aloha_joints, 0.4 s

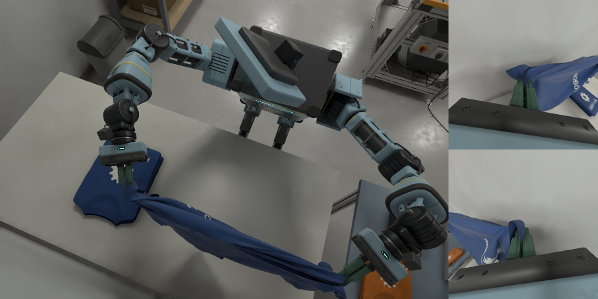R joints -7 141 41 74 -14 20 -38, 723 -267 489, 84 50 -22, 51 -86 1, 3. L joints 139 42 -68 59 -77 62 -16, 722 294 493, 75 -54 -38, -58 -81 1, 3. Torso joints 364. Base. Camera 819 13 1159, -41 -12 -91, -37 93 4
[2.425, 0.729, -1.186, 1.023, -1.344, 1.078, -0.273, 0.03, -0.115, 2.458, 0.720, 1.299, -0.251, 0.341, -0.666, 0.02, 0.364, 0.000, 0.000, 0.000]

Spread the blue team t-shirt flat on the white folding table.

[2.424, 0.732, -1.187, 1.028, -1.348, 1.073, -0.271, 0.00, -0.110, 2.458, 0.712, 1.302, -0.253, 0.336, -0.660, 0.00, 0.364, 0.000, 0.000, 0.000]
